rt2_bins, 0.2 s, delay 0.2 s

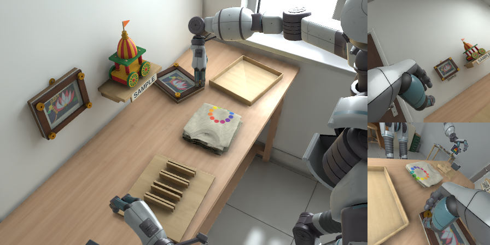R 770 -361 55, -1 0 -100, -41 91 0, 19, tips 22 38 153, 34 78 154, 9 76 154. L 534 472 247, 75 -15 -64, -63 13 -77, 24, tips 21 -35 153, 30 -80 155, 6 -80 155. Base. Camera 115 820 1112, 38 -60 -71, -85 -53 -1

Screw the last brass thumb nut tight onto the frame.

0 127 128 127 128 128 50 255 128 128 128 129 127 128 128 127 127 128 128 128 128 128 128 203 128 128 128 128 128 128 128 128 128 128 128 128
